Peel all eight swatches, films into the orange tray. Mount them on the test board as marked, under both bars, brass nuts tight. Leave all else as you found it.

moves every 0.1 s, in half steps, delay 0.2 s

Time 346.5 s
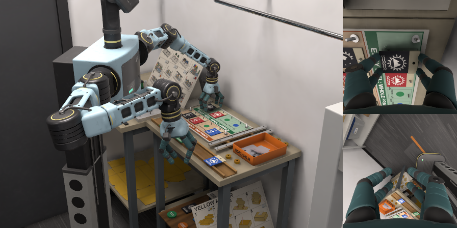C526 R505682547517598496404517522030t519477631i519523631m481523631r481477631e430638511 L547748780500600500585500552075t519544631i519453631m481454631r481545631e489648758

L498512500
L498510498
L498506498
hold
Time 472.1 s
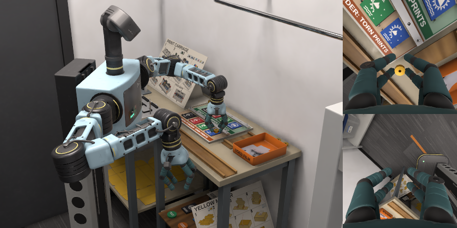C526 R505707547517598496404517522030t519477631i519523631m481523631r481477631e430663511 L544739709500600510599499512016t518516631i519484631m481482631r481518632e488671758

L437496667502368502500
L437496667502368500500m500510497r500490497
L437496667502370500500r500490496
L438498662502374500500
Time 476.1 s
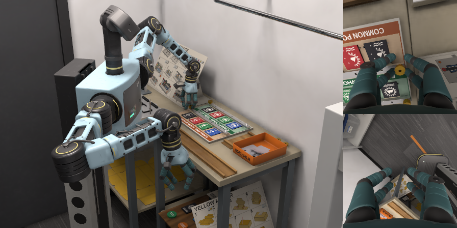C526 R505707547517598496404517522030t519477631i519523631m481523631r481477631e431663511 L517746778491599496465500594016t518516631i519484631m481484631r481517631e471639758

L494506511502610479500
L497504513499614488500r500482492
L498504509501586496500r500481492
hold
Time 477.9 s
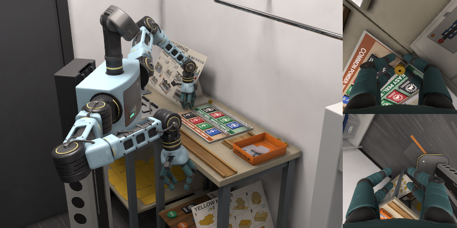C526 R505707547517598496404517522030t519477631i519523631m481523631r481477631e431663511 L517747780501600500534500594016t518516631i519484631m481484631r481516631e466639758

L496502499499500496500r500487494
L498500498496498493500m500510495r500488494
L505488497496492493500i500498500m500509496r500489494
L517478494499484494500m500508496r500490495
L537476490499472494500m500507497r500491496
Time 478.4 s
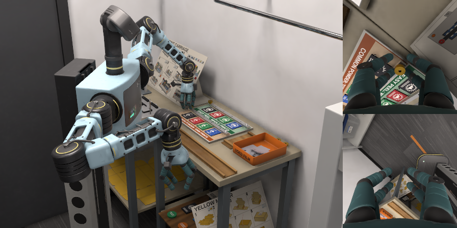C526 R505707547517598496404517522030t519477631i519523631m481523631r481477631e431663511 L517747780503600499533500594027t518521631i519479631m481483630r481517630e465639758

L547484488499458496500m500505497r500494497
L538498494499440494500m500496501r500506502
L521510502499428496500m500491503r500511504
L506514509500420500500m500490503r500512504
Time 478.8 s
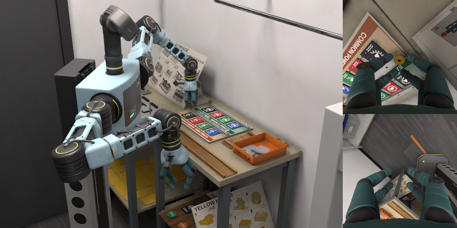C526 R505707547517598496404517522030t519477631i519523631m481523631r481477631e431663511 L524744779506600499512500599027t518522631i519478631m481488628r481510627e467638758

L498514511499422504500m500493502
L498510509499444504500
hold
hold
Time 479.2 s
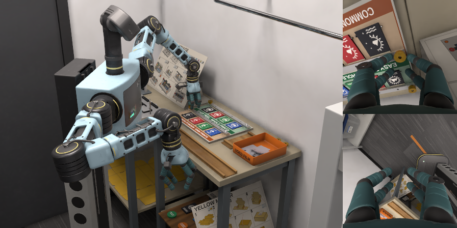C526 R505707547517598496404517522030t519477631i519523631m481523631r481477631e431663511 L524747780505600501470501595027t518522631i519478631m481479631r481521631e471638757

hold
hold
Lt500495500i500505500m500504500r500496500
L498498498502502500500
Lt500495500i500505500r500496500
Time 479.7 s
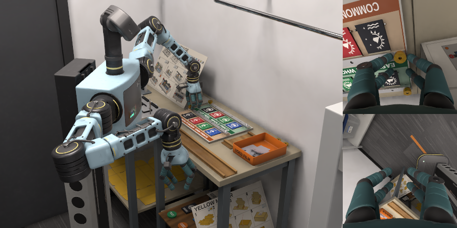C526 R505707547517598496404517522030t519477631i519523631m481523631r481477631e431663511 L525747780505600501465501594025t518521631i519479631m481479631r481521631e472638757

L498498498500510500500t500501500i500500499m500504501r500496501
L498498492500548498500t500499499i500502499m500500501r500500501
L497498484499594496500t500492497i500511496m500508497r500492497e473512508
L495498478500628500500t500486495i500520492m500516492r500483492e473516510
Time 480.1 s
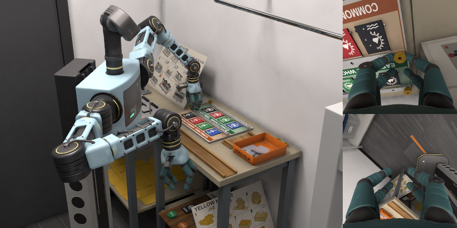C526 R505707547517598496404517522030t519477631i519523631m481523631r481477631e431663511 L525747780505600501473500596022t518519631i519481631m481484631r481516631e472638757

L493500477503642505500t500483494i500525489m500522489r500478489e482520510
L489500478504646509500m500516492r500485492
L485500479506648509500m500511495
L482498481505648505500i500524489
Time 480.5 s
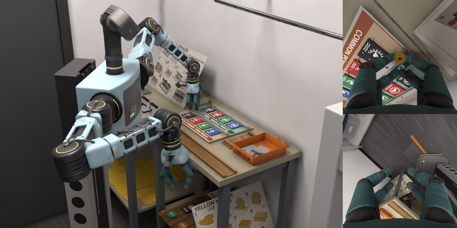C526 R505707547517598496404517522030t519477631i519523631m481523631r481477631e431663511 L524747777503600499546500589017t518517631i519483630m481494626r481506627e468641759

L479498486502648502500
L476498491500648500500
L474498495500648500500
L474498501500648500500e472506502
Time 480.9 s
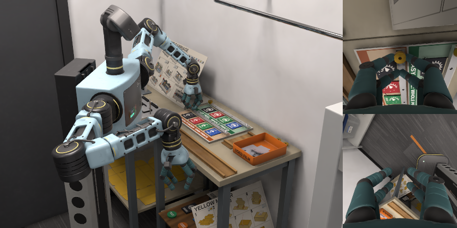C526 R505707547517598496404517522030t519477631i519523631m481523631r481477631e431663511 L521747774500600500597500524017t518517631i519484631m481494627r481506627e466641759

L475496505498648500500
L478496511493648506500
L481496516490648510500
L485496517491650514500
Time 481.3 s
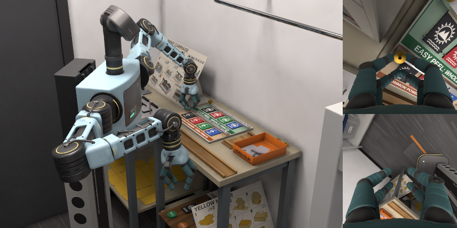C526 R505707547517598496404517522030t519477631i519523631m481523631r481477631e431663511 L518747775499600499582500443017t518517631i519483631m481494627r481506627e462642759

L490494519493650514500
L494496520497648507500
L496498519498640498500e490508502
L497498515499602496500e486506501
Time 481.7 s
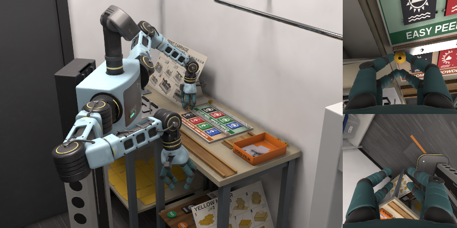C526 R505707547517598496404517522030t519477631i519523631m481523631r481477631e431663511 L516747778490600499512500401017t518517631i519483631m481494627r481506627e463645760

hold
hold
hold
hold
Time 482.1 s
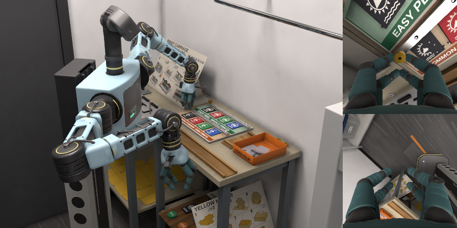C526 R505707547517598496404517522030t519477631i519523631m481523631r481477631e431663511 L516747780492600502468500405017t518516631i519483631m481494627r481506627e461646760

hold
Lt500492497i500513495m500506497r500494497
L496498499500496500500t499500500i500501500m500499500r500499500
L495496495500476502500t500502500i500498500m500498500r500502500
L496496491501452504500t500504500i500496500m500496500r500504500
L497498486500416502500
L500500482502388500500t500501500
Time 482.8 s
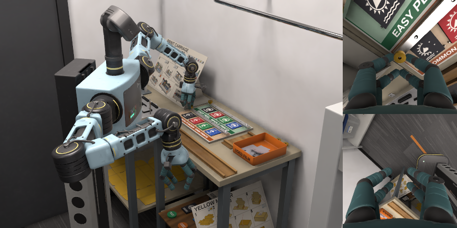C526 R505707547517598496404517522030t519477631i519523631m481523631r481477631e431663511 L515747780491600502474500403022t518519631i519481631m481492627r481507627e462646760

L502500481503370493500m500496501r500504501
L504500479504362489500t500501500m500493503r500507503e491486496
L506500480507360486500m500491503r500509503e493484495
L510500481510360488500m500492503r500508503e497482495
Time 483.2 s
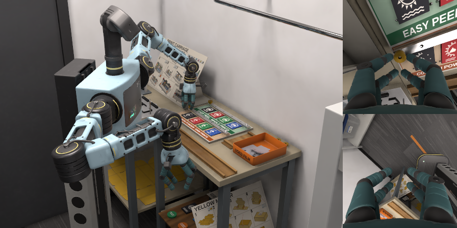C526 R505707547517598496404517522030t519477631i519523631m481523631r481477631e431663511 L516747777492600498535501406026t518520631i519479631m481489627r481511627e462644760

L513500485509360492500r500506502
L518500490505360497500m500497501
L519500494502358500500
L520500500500358500500m500498500
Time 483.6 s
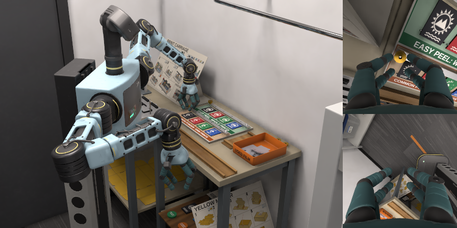C526 R505707547517598496404517522030t519477631i519523631m481523631r481477631e431663511 L518747775499600500587500451027t518522631i519479631m481481630r481519630e462642759

L521498502500360500500r500501500
L520498506500360498500e518502500
L517498511497360496500
L512498516495358495500
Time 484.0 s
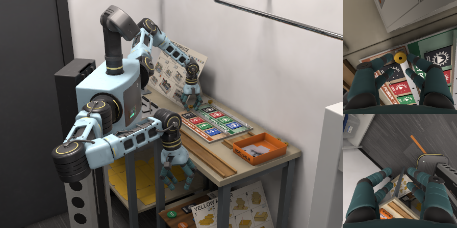C526 R505707547517598496404517522030t519477631i519523631m481523631r481477631e431663511 L522747775500600500592500538027t518522631i519479631m481479631r481521631e467641759

L508496519494360491500
L506496519495360487500
L500496520498360492500
L498498521500366500500e517490494
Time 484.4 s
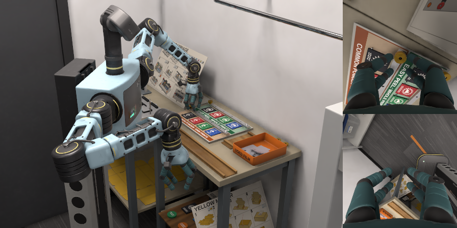C526 R505707547517598496404517522030t519477631i519523631m481523631r481477631e431663511 L524747777504600498536500593027t518522631i519479631m481478631r481521631e469640758

L497500515499404504500e516496497
hold
L498500502500480500500
L498498500
